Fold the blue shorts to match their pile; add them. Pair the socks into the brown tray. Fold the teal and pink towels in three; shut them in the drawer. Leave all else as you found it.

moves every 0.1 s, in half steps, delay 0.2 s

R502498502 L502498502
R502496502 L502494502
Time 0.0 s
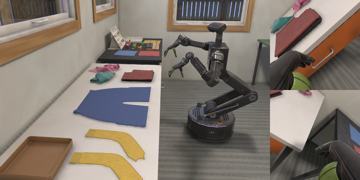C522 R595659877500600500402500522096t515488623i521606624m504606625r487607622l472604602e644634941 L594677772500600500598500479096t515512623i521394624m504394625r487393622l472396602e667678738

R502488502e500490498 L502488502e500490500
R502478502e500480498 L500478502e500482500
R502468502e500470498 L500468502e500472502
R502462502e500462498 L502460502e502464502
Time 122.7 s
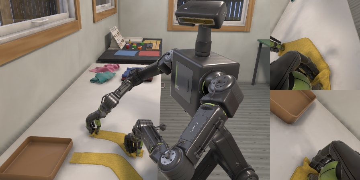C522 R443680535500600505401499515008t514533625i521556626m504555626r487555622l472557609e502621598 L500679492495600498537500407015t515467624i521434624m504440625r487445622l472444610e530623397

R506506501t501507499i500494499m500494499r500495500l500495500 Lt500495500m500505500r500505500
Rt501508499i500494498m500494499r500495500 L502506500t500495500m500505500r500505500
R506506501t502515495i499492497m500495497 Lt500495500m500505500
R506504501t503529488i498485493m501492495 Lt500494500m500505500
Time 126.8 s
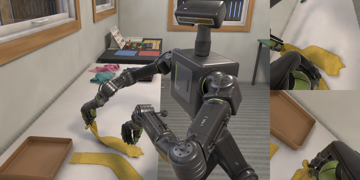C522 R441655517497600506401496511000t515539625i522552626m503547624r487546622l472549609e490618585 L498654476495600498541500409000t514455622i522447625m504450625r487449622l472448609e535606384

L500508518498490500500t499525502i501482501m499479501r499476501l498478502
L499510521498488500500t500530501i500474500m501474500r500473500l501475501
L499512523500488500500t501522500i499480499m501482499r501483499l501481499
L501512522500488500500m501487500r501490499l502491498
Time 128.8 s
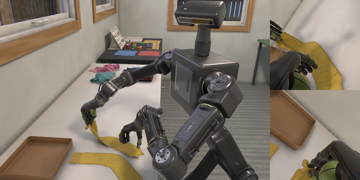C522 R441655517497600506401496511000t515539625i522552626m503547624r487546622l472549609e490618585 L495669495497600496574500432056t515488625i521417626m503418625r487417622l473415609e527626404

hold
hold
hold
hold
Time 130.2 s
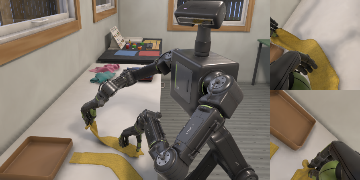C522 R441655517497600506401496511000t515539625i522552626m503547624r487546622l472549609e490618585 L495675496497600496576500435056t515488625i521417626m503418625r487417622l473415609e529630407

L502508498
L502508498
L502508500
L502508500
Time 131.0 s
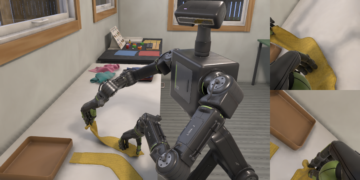C522 R441655517497600506401496511000t515539625i522552626m503547624r487546622l472549609e490618585 L495679496496600496576500435055t515489625i521418625m503418625r487417622l473415609e530631407

L502498500
hold
hold
hold
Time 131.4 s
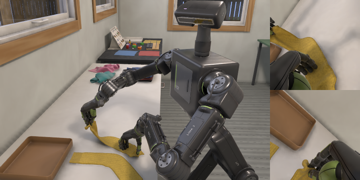C522 R441655517497600506401496511000t515539625i522552626m503547624r487546622l472549609e490618585 L495679496497600496576500435056t515489625i521417625m504418626r487417622l473415609e530632407

L502500500
L502504500i500501500m500500499
L502508498
L503508497
L503508497m499499500
hold
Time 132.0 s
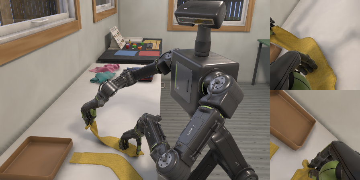C522 R441655517497600506401496511000t515539625i522552626m503547624r487546622l472549609e490618585 L495679496496600496576500435055t515489625i521418625m504418625r487417622l473415609e530632407

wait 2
Lm500499501
hold
Lt501500500i500499500
Lm501499500
Li501499500
Lt500495500i500505500m500505500r500505500l500506500
L502506500m500505500
L500506500m500505500r500505500l500506500
L500508500t500496500i500505500m500505500r500505500l500506500
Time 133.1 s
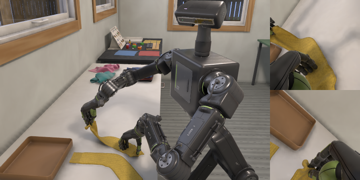C522 R441655517497600506401496511000t515539625i522552626m503547624r487546622l472549609e490618585 L495679496496600496576501435053t515488624i521419625m504420625r487420622l473419609e530632407

Lt501496500i500505500m500505500r500505500l500506500
L502508498t501495500i500505500m500505500r500505500l500505500
L500506498m500505500r500505500l500505500
Lt501495500i500504500m500504500r500506500l500505500
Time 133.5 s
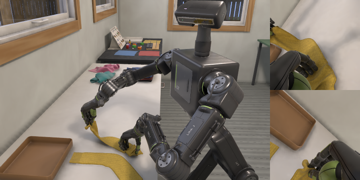C522 R441655517497600506401496511000t515539625i522552626m503547624r487546622l472549609e490618585 L494679497496600496576501435044t514484624i521424625m504426625r488426622l472427609e530632408

L500508500t500495500i500504500m500504500r500506500l500505500
Lt500495500i500499500m500505500r500506500l500505500
L502508498t500495500r500506500l500505500
L500508498t501494500m500505500r500506500l500505500
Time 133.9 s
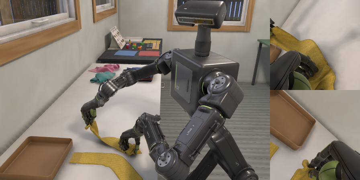C522 R441655517497600506401496511000t515539625i522552626m503547624r487546622l472549609e490618585 L493679498496600496576500435036t515480625i521428625m504431625r488434622l472433609e530632408

Lt501494500m500505500r500506500l500505500
L500508500t501494500m500505500r500506500l500505500
L498508500t500494500m500505500r500506500l500505500
Lt501493500m500505500r500506500l500505500
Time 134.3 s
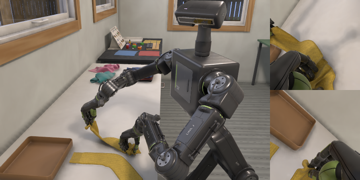C522 R441655517497600506401496511000t515539625i522552626m503547625r487546622l472549609e490618585 L493679498497600496576500435029t514476625i521427625m504437625r488441622l472439609e529632408

L500506500t501493500m500505500r500506500l500505500
L500506500t501493500m500505500r500506499l500505500
L500508500t501493500m500505500r500505499l501505500
L500508500t500493500m500506500l501505500
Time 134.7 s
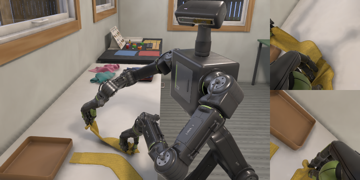C522 R441655517497600506401496511000t515539625i522552626m503547625r487546622l472549609e490618585 L493679498497600496576500435020t514470625i521427625m504442626r487449622l472446609e529632409

Lt501492499m500506499
L502506498t501492499m500506499
Lt501492499m500506499
L503508497t501493498i500501500m500503499r500491501l499495500
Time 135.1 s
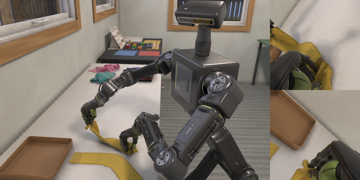C522 R441655517497600506401496511000t515539625i522552626m503547625r487546622l472549609e490618585 L492679498497600496576500435011t514463625i521427625m504447626r487453621l473451609e529632409

Lt503479492i500510499m501507497l500490500
Lt505466483i500517496m501511494r500493500
Lt505464480i500517495m501512493l500495500
Lt501472484m502512494l500499500
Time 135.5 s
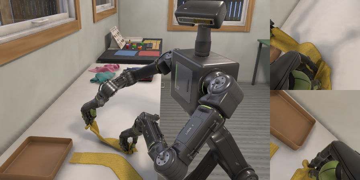C522 R441655517497600506401496511000t515539625i522552626m503547625r487546622l472549609e490618585 L492679499496600496576500435002t517457624i521433624m503448626r487445622l472445609e529632409

hold
Lr500501500
Ll500501500
L502498500500500500500
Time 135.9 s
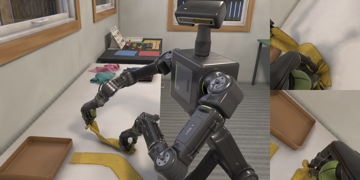C522 R441655517497600506401496511000t515539625i522552626m503547624r487546622l472549609e490618585 L492679498496600496576500435000t520450621i521434624m505450625r487444621l472442609e529632409

L503494495
L503492493
L503488493m500512494
L505484495
L503484493
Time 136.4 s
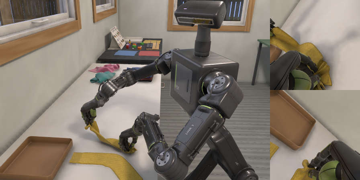C522 R441655517497600506401496511000t515539625i522552626m503547625r487546622l472549609e490618585 L492678498496600496576500435000t521449621i521433624m505449626r487445621l472443609e529631409

L503484493
L503484495
L503480493
L503476487500506498500
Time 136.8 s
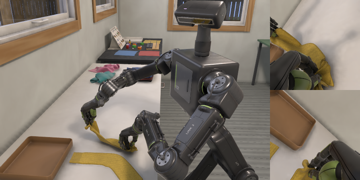C522 R441655517497600506401496511000t515539625i522552626m503547625r487546622l472549609e490618585 L493675497496600496576500435000t523449621i522433624m508449626r487445621l472443609e529630407

L506474482500510498500
L508472480500510500500
L506470480500510500500
L506472482500510500500
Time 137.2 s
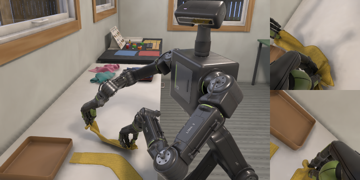C522 R441655517497600506401496511000t515539625i522552626m503547625r487546622l472549609e490618585 L493671494497600496573499432000t523449621i522433624m508449626r487445621l472443609e528627404

L505478487500508500500
L505488493
L503496497500502500500t497475485
L502498500
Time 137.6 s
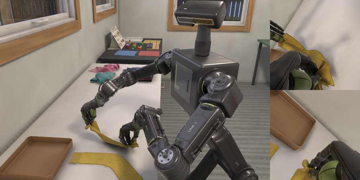C522 R441655517497600506401496511000t515539625i522552626m503547625r487546622l472549609e490618585 L494665491496600496568500427000t523449621i522433624m508449626r487445621l472443609e528623400

hold
R504496499 L503496497
R513494493501498504500 L512484489500506500500
R520492487501496506500 L520472481500514500500
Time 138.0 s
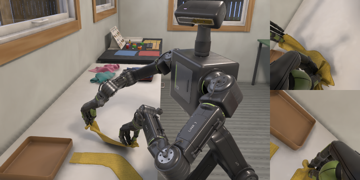C522 R441655517497600506401496511000t515539625i522552626m503547625r487546622l472549609e490618585 L494665490496600496568500426000t523449621i522433624m508449626r487445621l472443609e528622399

R524492486499496506500 L525468476500516500500
R524492486499496506500 L525468476500514500500
R524492486501496506500 L523468476500514500500
R524492486501496506500 L523468476500516500500e509464469
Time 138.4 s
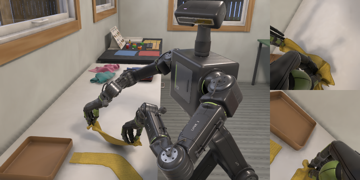C522 R445654515492600505401492509000t515539625i522552626m503547625r487546622l472549609e491618585 L498660486496600496560500420000t523449621i522433624m508449626r487445621l472443609e529618395

R522492487502496508500 L523468476500516500500
R519494485501496506500 L519472475500514500500
R507500476 L506486472
R492504467 L492502467
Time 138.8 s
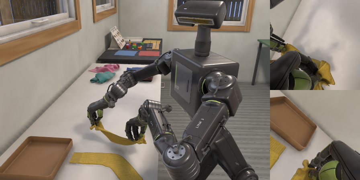C522 R449653512487599506401487505000t515539625i522552626m503547625r487546622l472549609e491620584 L503653481495600497551500414000t523449621i522433624m508450626r487445621l472443609e532611388

R485506462 L485508462m497511494
R488508464 L485508462
R489512468 L489512468i499514496
R489516472498498502500 L491518471i500516496
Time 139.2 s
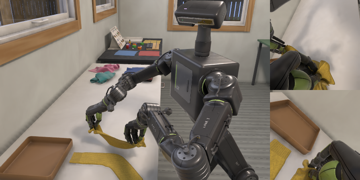C522 R448654505487599506401487505000t515539625i522552626m503547625r487546622l472549609e489621578 L501653474495600497549500413000t522447621i521432624m504454624r487445621l472443609e537608382

R490518474 L492520473r500501500l500501500
R490520474 L492518473i500518495
R490520474 L490518474
R490520476e494502473 L490520474
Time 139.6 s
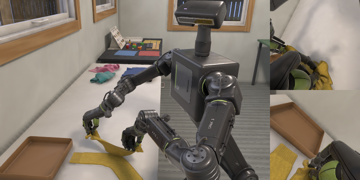C522 R445658498486599506401486504000t515539625i522552626m503547625r487546622l472549609e488623572 L499657467495600497549500413000t521443619i521429625m504458621r487445621l472443609e543607379

R492520475 L492522475
R493522477 L493524477
R493524479 L491524479
R491524479 L493524479
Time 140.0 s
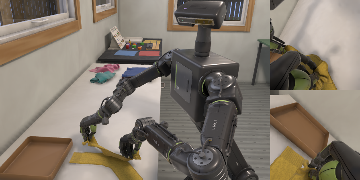C522 R443663492486599506401486504000t515539625i522552626m503547625r487546622l472549609e487625566 L496662461495600497549500413000t521443619i521429625m504458621r487446621l472444609e547606377

R491524479 L493524479
R493524479 L493526479
R494526481 L494528481
R494528483500500500500 L494528483
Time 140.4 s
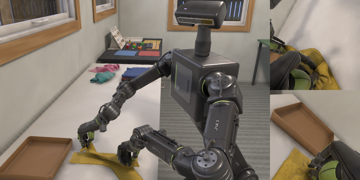C522 R440669488486599506401486504000t515539625i522552626m503547625r487546622l472549609e487627561 L494668456495600497549500413000t521443619i521429625m504458621r487446621l472444609e550607376

R494528485 L494528483
R494524485 L494524483
R496514493 L498514490
hold
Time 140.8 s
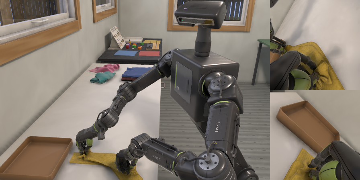C522 R439675483486599506401486504000t515539625i522552626m503547625r487546622l472549609e488629556 L493675452495600497549500413000t521443619i521430625m504458621r487446621l472444609e551608375

hold
hold
hold
hold
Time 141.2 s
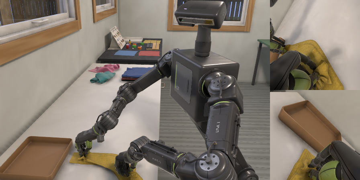C522 R439677483486599506401486504000t515539625i522552626m503547625r487546622l472549609e489629554 L492676451495600497549500413000t521443619i521429625m504458621r487446621l472444609e552609375

L501498504
R501498504
L501496504
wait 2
R500500502t505536481i497478490m502492496r500501500 L500500502t499483489i500518495m501502499r500499500l500499500
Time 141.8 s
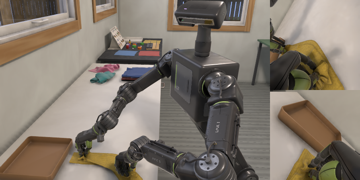C522 R438677483486599506401486504000t515539625i522552626m503547625r487546622l472549609e489629555 L492676451495600497549500413000t521443619i521430625m504458621r487446621l472444609e552609375

R500502502t503521490i498491496m501503499r500509501l498507501 L500504502t497499498i500510498m500491503r500491501l499491502
R502502502t500494499i499511500m501519502r499519501l498519502 L502506502t495528506i500495500m498470505r500480502l498483502
R502502502t500476501i500520500m500525502r500527500l500526500 L502504502t494546506i500486500m499458504r501477501l500473500
R498502502t500471501i499521499m501525500r500519500 L504500499t494546504i500483500m500465501r500478499
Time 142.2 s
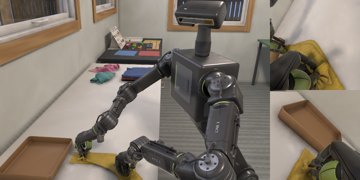C522 R438677483486599506401486504000t515541624i521554627m503551625r487552622l471554610e489630555 L492676451495600497549500413000t521444619i521430625m504454623r487440622l471438611e551609375

R497500503t500481500i500517499m501514499r501509499 L505498497t498528500i500490500l501487498
R497496503i500508499r501506499l501507499 L505498497t499510499m501495499l501495499
R497496503 L505498497t500502500m500499500
R497498505 L505498497
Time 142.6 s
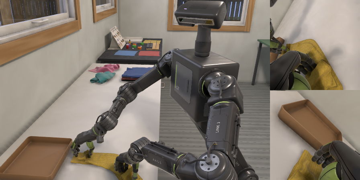C522 R438678483486599506401486504047t515515624i521577625m504578625r487574622l472577610e489630555 L493677451495600497549500413062t515492624i521415625m504415625r487415622l472413610e552609375

R497498505t500500501 L505498497
R497498505 L505498497
R497498503t500501500e494492499 L505498495
R497498503 L505498495
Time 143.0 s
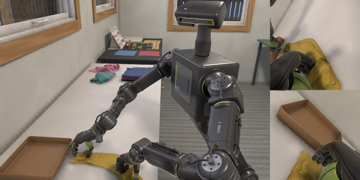C522 R437678483486599506401486504049t515514624i521578625m504578625r488578621l472581609e489629555 L494677449495600497549500413063t515492624i521414625m504414625r487414622l472412609e553609375

R495498503 L505498497
R495498503 L505498497
R497496503 L505498497
R497496505 L505498497
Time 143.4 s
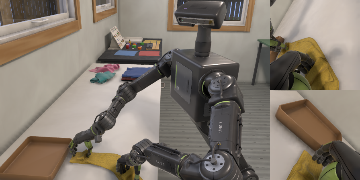C522 R436678484486599506401486504048t515515624i521578625m504578625r488578621l472581609e488628555 L495677448495600497549500413063t515492624i521414625m504414625r487414622l472412609e555608374

R497498505 L505498497
R497498503 L505498497
R497496503 L505496497
R498486502 L503486497
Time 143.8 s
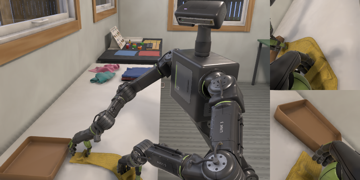C522 R435678484486599506401486504048t515515624i521578625m504578625r488578621l472581609e488628555 L495677447495600497549500413063t515492624i521414625m504414625r487414622l472412609e556607373

R501476504 L503476497e501482494
R502470502 L502472500
R502470502 L502472500
R500470502 L504470499
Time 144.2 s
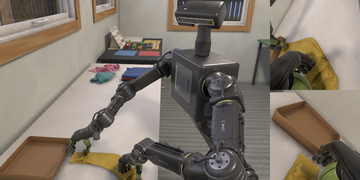C522 R434674484486599506401486504048t515515624i521578625m504578625r488578621l472581609e487627555 L496674446495600497549500413063t515492624i521414625m504414625r487414622l472412609e557605372

R503468505 L502468498
R517456519499492496500 L491458490502502500500
R530446534500482492500 L483448479
R536440541502478491500e493472561 L478442476500502500500
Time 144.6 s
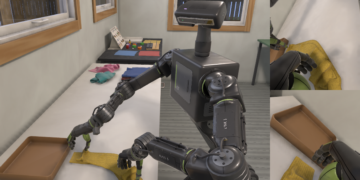C522 R435668485487599506401486503048t515515624i521578625m504578625r488578621l472581609e486625556 L496667445495600497549500413063t515492624i521414625m504414625r487414622l472412609e558602371

R538440541502476491500e495468561 L478440476
R538438541500476490500e497466558 L480440474500502500500
R538440541500478490500 L480442474500502500500
R538440539502478489500 L478442476
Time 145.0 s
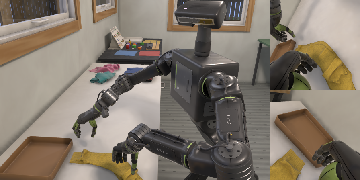C522 R442655493492600505401493486048t515515624i521578625m504578625r488578621l472581609e485620568 L491655439495600498547501412063t515492624i521414625m504414625r487414622l472412609e559597369

R535444535502478491500 L481444478500502500500
R522464524501486494500 L489464486
R509486510 L497488497
hold
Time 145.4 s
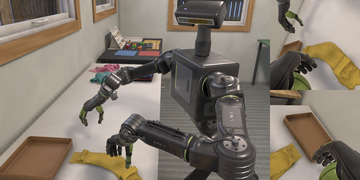C522 R450643501497600505404499471048t515515624i521578625m504578625r488578621l472581609e485613580 L487643434495600498546501411063t515492624i521414625m504414625r487414622l472412609e559592369

hold
hold
hold
R513514487500514500500t500494500i500506500m500506500r500506500l501504500 L504490491500498500500
R526528471500528500500 L504484481498494500500
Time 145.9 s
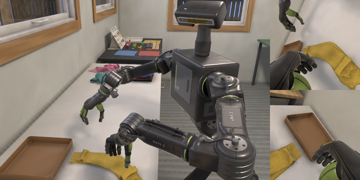C522 R450643501499600505405500470048t515515624i521578625m504578625r488578621l472581609e485613581 L487643433495600498546501411063t515492624i521414625m504414625r487414622l472412609e559592369

R533534464500534500500r500505500l500504500 L505482476498494500500
R533534466500534500500 L505482478500494500500
R534536468500532500500 L505482478500494500500
R532534468500532500500l500501500 L505480478500494500500
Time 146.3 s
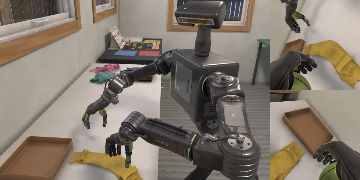C522 R455648496500600505401500487059t515510624i521584625m504584625r488584621l473585609e485617573 L487640430495600497549500413063t515492624i521414625m504414625r487414622l472412609e561591368

R532534468500534500500 L504480481500494500500
R531534466500534500500e502514438 L504482481500492498500
R531536466500532500500e481474443 L505482478500492498500
R529534467500532500500e467448444 L505482478498494500500
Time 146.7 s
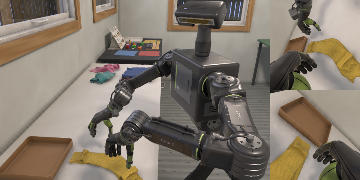C522 R462656489501600505401500512060t515509624i521584625m504584625r488585621l472587609e486625559 L488637425495600498553501415063t515492624i521414625m504414625r487414622l472412609e565589367

R532532468500534500500e474450438 L504482481498494500500
R532532468500534500500e485462436 L504480481500494500500
R532532468500532498500e497476431 L503480479500494500500
R530530471500530498500e505488439 L506482480500494500500
